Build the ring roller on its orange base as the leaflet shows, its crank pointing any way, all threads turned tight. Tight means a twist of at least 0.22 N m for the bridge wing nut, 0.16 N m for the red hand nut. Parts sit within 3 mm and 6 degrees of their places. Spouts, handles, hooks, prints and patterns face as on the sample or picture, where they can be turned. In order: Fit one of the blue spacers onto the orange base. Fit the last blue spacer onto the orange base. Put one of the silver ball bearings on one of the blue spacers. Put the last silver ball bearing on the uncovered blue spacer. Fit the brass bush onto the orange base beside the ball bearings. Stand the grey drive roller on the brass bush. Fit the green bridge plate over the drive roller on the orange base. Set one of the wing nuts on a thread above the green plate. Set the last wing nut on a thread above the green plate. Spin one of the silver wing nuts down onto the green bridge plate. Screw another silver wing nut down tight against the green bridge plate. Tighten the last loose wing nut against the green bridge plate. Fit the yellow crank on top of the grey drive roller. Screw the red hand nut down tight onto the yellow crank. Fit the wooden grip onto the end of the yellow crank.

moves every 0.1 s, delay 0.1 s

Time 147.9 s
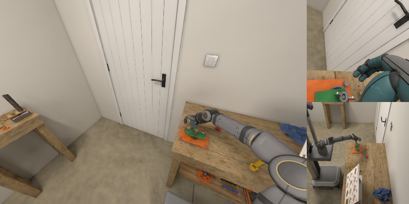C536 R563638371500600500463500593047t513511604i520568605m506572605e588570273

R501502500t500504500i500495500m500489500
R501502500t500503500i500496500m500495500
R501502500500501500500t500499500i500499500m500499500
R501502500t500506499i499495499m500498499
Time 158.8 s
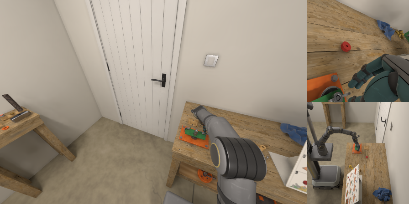C536 R591638359500600500599500513015t505524604i519548604m507557606e551562282

R545504456500494500500t506486501i501517501m499513500
R546506455499494501500t504490500i500512500m499507500
R546507455499494501500
R546507456500493500500i500503500
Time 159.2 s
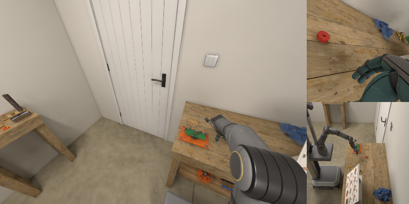C536 R608639343499600500598501521045t512511605i520567605m505569606e556556272

R546507456500493500500
R546507455500494500500
R545507456500494500500
R543507458500494500500
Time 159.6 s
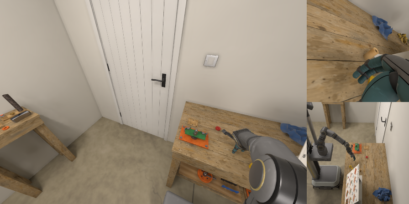C536 R625642327499600500596501529047t512509604i520569605m505569606e560553265

R539506462500494500500
R531505470500496500500
R523503479500497499500
R512501489
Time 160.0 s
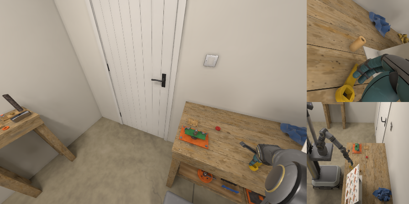C536 R638644314499600500593501536047t512509604i520569605m505569606e564553261

R505500496
hold
hold
R502509502500499500500
R504518503500498500500
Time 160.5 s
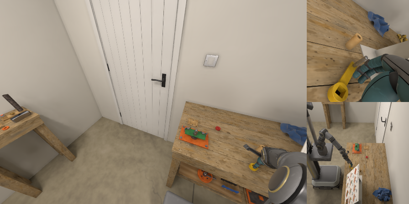C536 R640644312500600500593500537047t512509604i520569605m505569606e566553261

R505523503500497500500
R504521503t500504500i500497500m500497500
R502516502t500506500i500495500m500495500
R501510501i500495500m500495500
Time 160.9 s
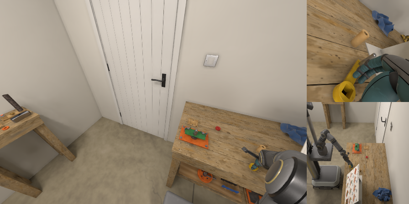C536 R642652313500600500592500539046t512510604i520568605m505568606e569555265

R500505500t500504500i500495500m500495500
Rt500504500i500495500m500495500
Ri500495500m500495500
Rt500499500i500495500m500495500
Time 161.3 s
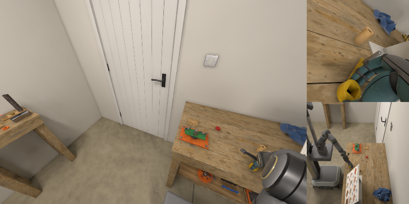C536 R642654313500600500592500539034t512515604i520562605m505562605e569556267

Ri500495500m500495500
Ri500499500m500495500
Rt501505499i500498499m500498499
Rt502516497i499495498m500496498
Rt502525494i499490497m500492496
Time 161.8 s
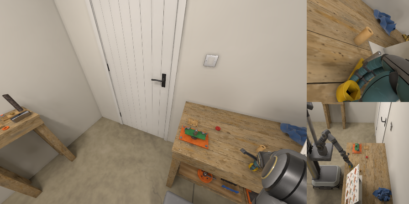C536 R642654313500600500592500539030t512514604i520558605m505556605e569556267

Rt501518496i499492498m500494497
Rm500494498
hold
hold
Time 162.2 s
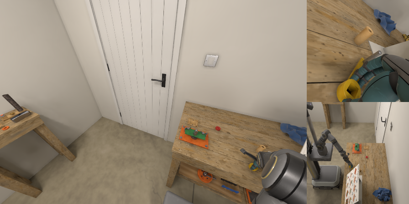C536 R642654313500600500592500539027t512517604i520558605m505557605e569556267

R497490503500498500500
R492480506500496500500
R480474515500491500500
R469475523500487500500t502517496i499490498m500492497
R460479529500484500500t502520495i498488497m499490496
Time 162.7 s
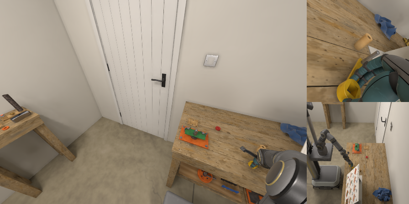C536 R638649315500600500590500544027t512518604i520558605m505557605e567554263

R457482531500482500500t502522494i498487496m499489496
R456484532500482500500
R456484532500482500500m500490496
R456485532500482500500t503522494
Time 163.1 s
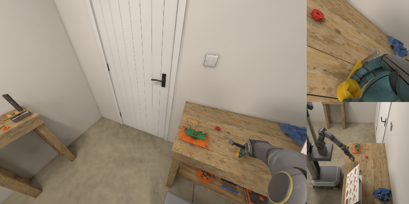C536 R623642326500600500578500562026t512518604i520558605m505556605e562552258

R456485531500482500500
R456485531501482501500
R456484531501482501500
R457484532501482501500
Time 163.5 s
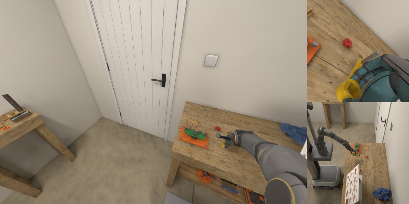C536 R607637337500600499562500578026t512518604i520558605m505556605e559551256

R457485532500482500500
R456485532500482500500
R457485531500482500500
R459487529501483500500
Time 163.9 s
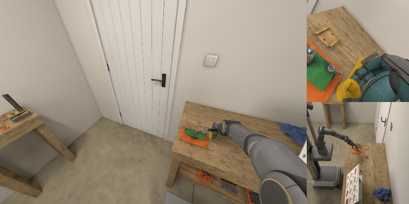C536 R590631349500600499542501591026t512518604i520558605m505556605e558551258

R463491527501484500500
R471496521501487501500
R480498515500491501500
R490499508
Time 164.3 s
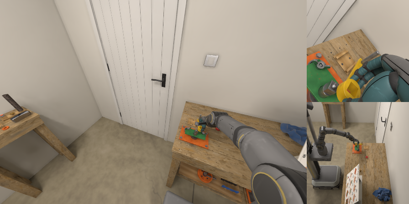C536 R576628359500600499523500597026t512518604i520558605m505556605e558552261

R496499503
R500500500501500500500
hold
hold
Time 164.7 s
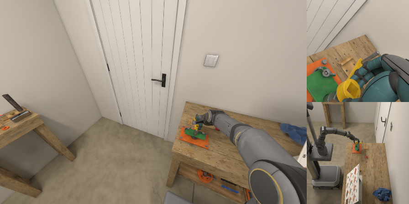C536 R573628361500600499519501598026t512518604i520558605m505556605e558553263

R501499500501499500500
R501499500501495500500
R501500499501491500500
R501500499502488500500
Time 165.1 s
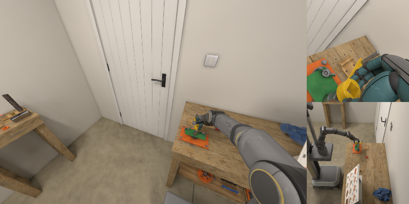C536 R573628361500600500517500598026t512518604i520558605m505556605e559552262

R502501499502488500500
R502502499502492500500
R501504500501496500500
R500505500
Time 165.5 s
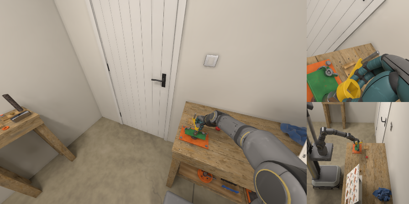C536 R574629360500600502504498600026t512518604i520558605m505556605e561553262

R500506500
R501506499
R501506499
R501506500
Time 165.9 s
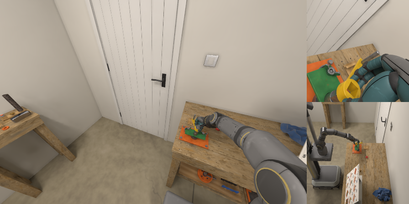C536 R574631360500600502502498600026t512518604i520558605m505556605e562553263

R500505500
R500505500
R500506500
R501506500
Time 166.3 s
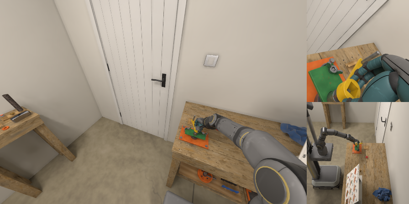C536 R574633360500600502503498600026t512518604i520558605m505556605e562553264

R501506500
R501505500
R501506500
R501505500t501513497i499493498m500495498
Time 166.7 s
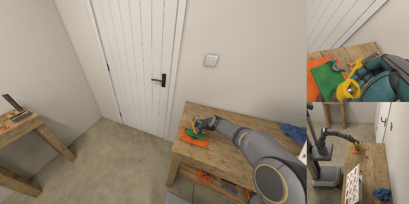C536 R574636360500600502503498600026t512518604i520558605m505556605e563554265

Rt500501500i500499500m500499500
R500501500500500500500t500499500i500501500m500501500
Rt500499500i500501500m500501500
Rt500499500i500502500m500502500
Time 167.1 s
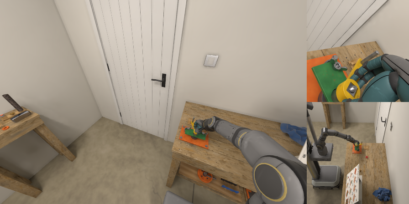C536 R574637360500600502503498600029t512516604i521559606m505557605e563554265

Rt500498500i500503500m500503500
Rt500493500i500508500m500509500
Rt500494500
Rt500497500
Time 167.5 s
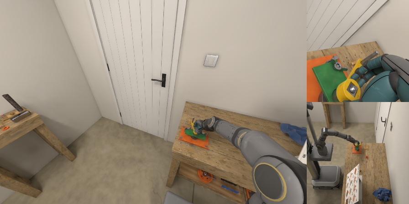C536 R573638360500600502503498600036t512514604i521563606m505562605e563554265

Ri499501500
hold
hold
R504489501500501500500
R510480503500502500500t501499500i500502500m501502500
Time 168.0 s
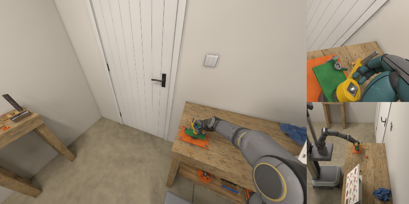C536 R573637360500600502503498600044t512510604i520567606m505567605e563554265

R525481509500505500500
R539492514499508500500
R550504518499510500500m500501500
R553512519499511500500
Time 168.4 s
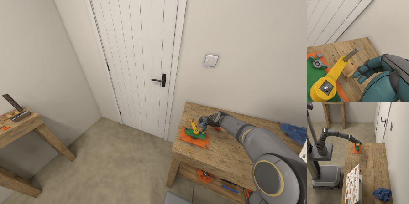C536 R583632364500600501510499600047t513510604i520569606m506569605e564555266

R553516520500511500500
R553518520500511500500
R553518519500511500500
R552517519500511500500
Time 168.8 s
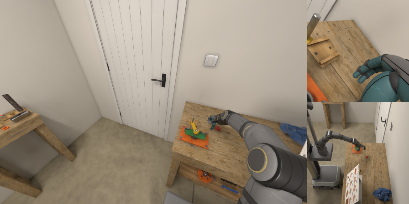C536 R603638372500600500523500597047t513510604i520569606m506569605e572562276

R548516518500510499500
R543514516500509499500
R534511512500507499500
R524508508500505500500
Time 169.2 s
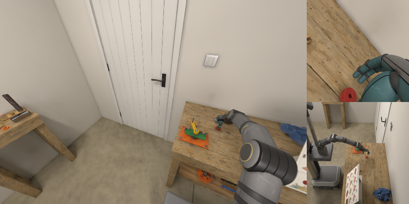C536 R620644378500600500535500594047t513510604i520569606m506569605e578573285

R513504505
hold
hold
hold
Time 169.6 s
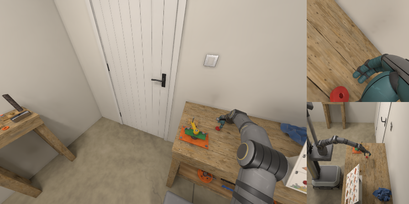C536 R624646380500600500538500592047t513510604i520569606m506569605e581578288

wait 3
R500499500
hold
hold
R501508500
R502517500
R503523499
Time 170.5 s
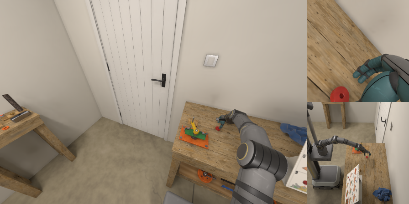C536 R625647380500600500538500592047t513510604i520569606m506569605e581578288

R503522500t500503500i500497500m500497500
R501516500t500505500i500495500m500495500
R500511500t500505500i500495500m500495500
Rt500504500i500495500m500495500
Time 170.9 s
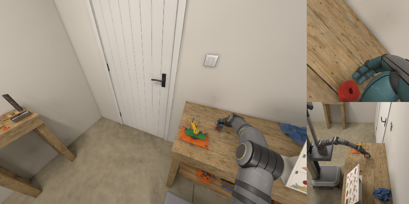C536 R625654380500600500538500592041t513513604i520566606m506566605e582581290

Rt500504500i500495500m500495500
Rt500504500i500494500m500495500
Rt500504500i500494500m500495500
Rt499504500i500496500m500495500
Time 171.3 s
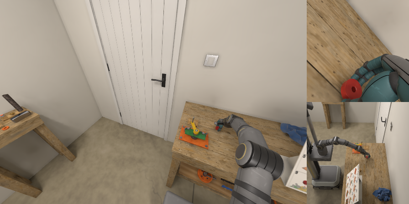C536 R625655380500600500538500592031t513517604i520560606m506560605e582582290

Rt500499500i500500499m500497500
Rt500508499i500495499m500497499
Rt501516497i499492498m500495498
Rt501516496
Rt502516496i499491498m499493497
hold
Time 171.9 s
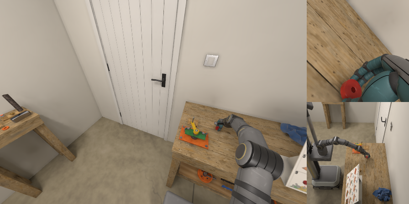C536 R625655380500600500538500592027t513518605i520558605m506558605e582582290

hold
R498489499500498500500
R493479498500494500500
R482473495500485500500
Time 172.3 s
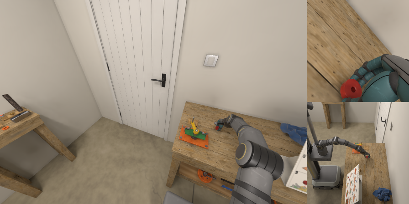C536 R625654380500600500538500593027t513518604i520558606m505557605e582581290

R470474492500476500500
R462476490500469500500t501517496i498490498m500493498e511484475
R459478489500466500500t501519495i498489497m500492497
R459479489500465500500t502521494i498487497m500491497
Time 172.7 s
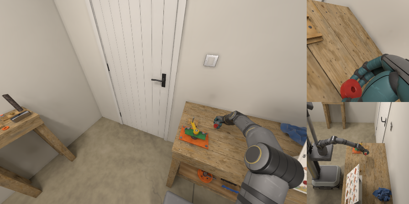C536 R616645377500600500513500599027t513518604i520558606m505557605e584575283

R459480489500465501500
R458481489500465501500t502521494
R458481489500466501500
R458480490500466500500
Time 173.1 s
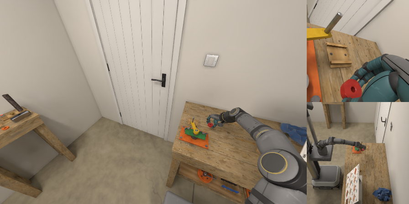C536 R600638373501600500469500595026t513518604i520558606m505557605e587572277

R458481489499465500500
R458482489499465501500
R458485489499465501500
R457489489500465501500
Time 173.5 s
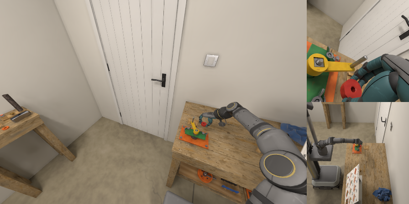C536 R585631369501600500432501573026t513518604i520558606m505557605e587572277

R457493489500464500500
R457496489500464500500
R457498489499464500500
R457498489499464501500
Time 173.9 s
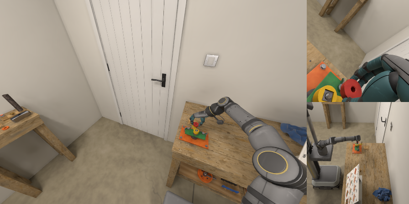C536 R569628365501600501406501535026t513518604i520558606m505557605e585574281

R457498489499465501500
R459498489500467501500
R463498490500470500500
R472498492500476500500
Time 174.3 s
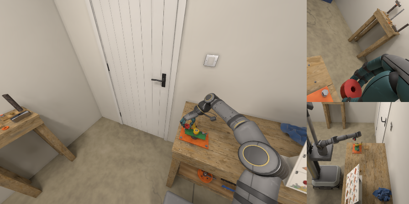C536 R553627361500600500400500491026t513518604i520558606m505557605e581578288

R480498495500483500500
R490499497
R496499499499497500500
hold
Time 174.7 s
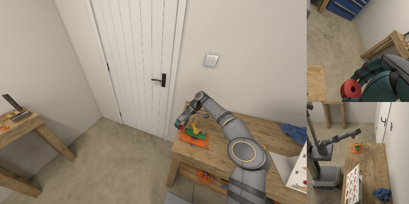C536 R545627359500600500406500467026t513518604i520558606m505557605e576580292

R501500500500500500500
hold
hold
B501499500
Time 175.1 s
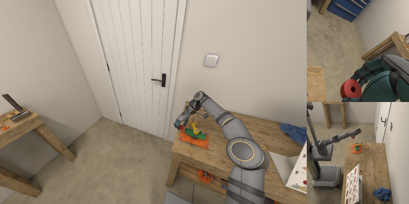C536 R544627359500600500406500467026t513518604i520558606m505557605e576580293

B504492500
B510478500
B517464500
B522455500
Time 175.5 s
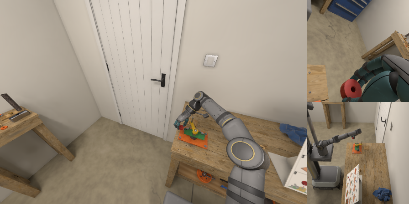C536 R545627359501600500406501467026t513518604i520558606m505557605e578580293

B523454500
B520459500
B514471500
Rt500515497i499490497m500494499 B506486500
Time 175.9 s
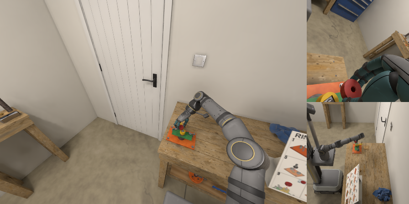C536 R544627359500600500406500467026t513518604i520558606m505557605e575580293

hold
Rm500494498
Rt502518495m500493497
Rt503520495i498489497m500492497
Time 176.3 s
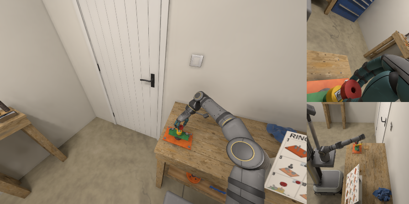C536 R545627359500600500406500467027t512517605i520557606m505557606e576580293

Rt503522494
Ri498488497
Ri499488496
hold
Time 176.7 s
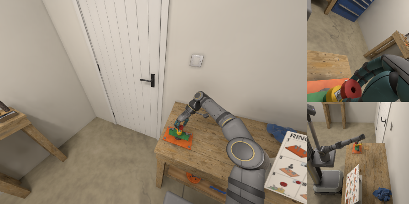C536 R545627359500600500406500467027t512518605i520557606m505557605e576580293

hold
R500506499
R499512499
R499513499
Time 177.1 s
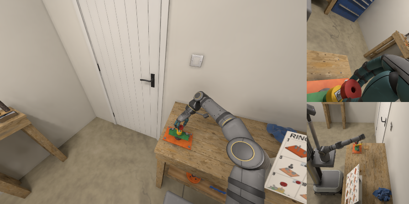C536 R544627359500600500406500467026t512518605i520557605m505557605e576580293

R500509500
R500505500
R500503499500503500500
R500501499500519500500
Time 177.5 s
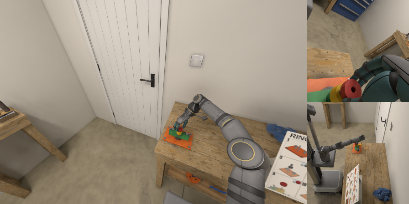C536 R544631359500600500406500467026t512518604i520557605m505557605e577581293

R501500500500538500500
R501500500500550500500t504522494
R501500500500554500500
R500500500500555500500
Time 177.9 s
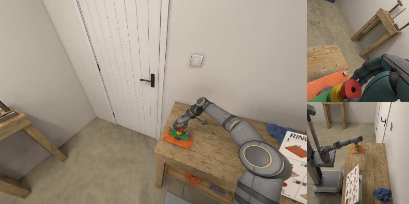C536 R544632359500600500400500504026t511518604i520557605m506557605e580573284

R500500499501552500500
R500499499501536500500
R500498499t506522494m500491497
R500497500
